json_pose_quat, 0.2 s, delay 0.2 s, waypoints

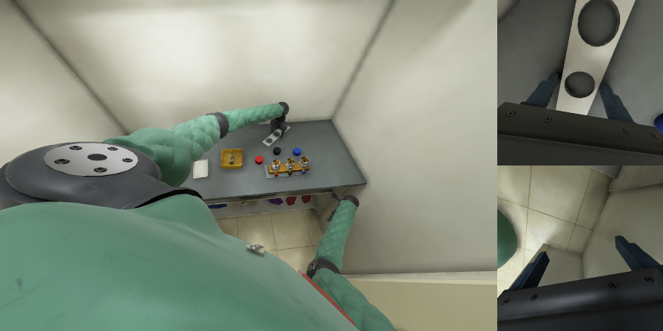R 732 -233 577, 0 0 -100, 95 -30 0, 110. L 950 354 817, 0 0 -100, -13 -99 0, 72. Base. Head 34 55. Camera 126 43 1677, 46 31 -83, 56 -83 0
{"right": {"position": [0.732, -0.233, 0.577], "rotation": [0.001, 0.807, 0.591, 0.000], "gripper": 0.110}, "left": {"position": [0.950, 0.354, 0.817], "rotation": [0.001, -0.998, 0.068, 0.002], "gripper": 0.072}, "base": [0.000, 0.000, 0.000], "head": [0.591, 0.967]}

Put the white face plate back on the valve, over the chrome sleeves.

{"left": {"position": [0.950, 0.354, 0.814], "rotation": [0.002, -0.998, 0.067, 0.002], "gripper": 0.082}}
